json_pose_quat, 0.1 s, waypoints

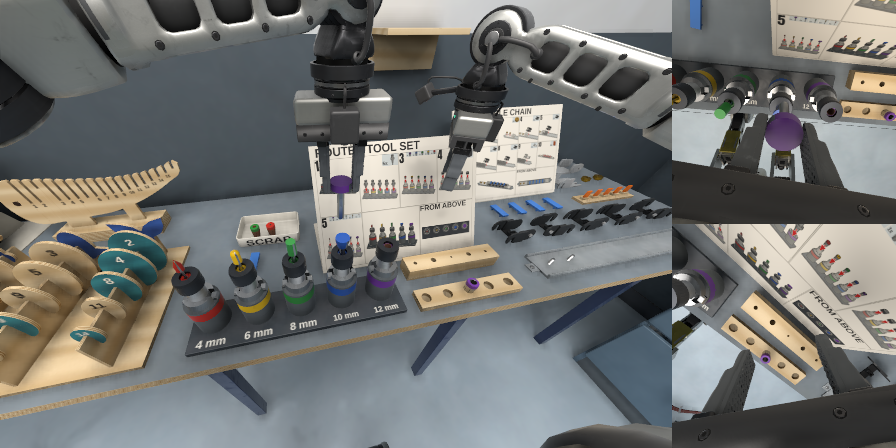R 462 -318 245, 1 0 -100, 83 -56 0, 62. L 413 -87 284, 0 -1 -100, -14 -99 1, 33. Base. Camera 122 -17 463, 73 -16 -66, -21 -98 0
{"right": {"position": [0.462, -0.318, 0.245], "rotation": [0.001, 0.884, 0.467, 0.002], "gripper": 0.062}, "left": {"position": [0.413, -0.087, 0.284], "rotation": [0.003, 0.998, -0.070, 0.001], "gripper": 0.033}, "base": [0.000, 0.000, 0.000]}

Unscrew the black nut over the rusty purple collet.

{"right": {"position": [0.462, -0.317, 0.245]}, "left": {"position": [0.412, -0.088, 0.285], "rotation": [-0.001, 0.997, -0.075, 0.001], "gripper": 0.023}, "base": [0.000, 0.000, 0.051]}
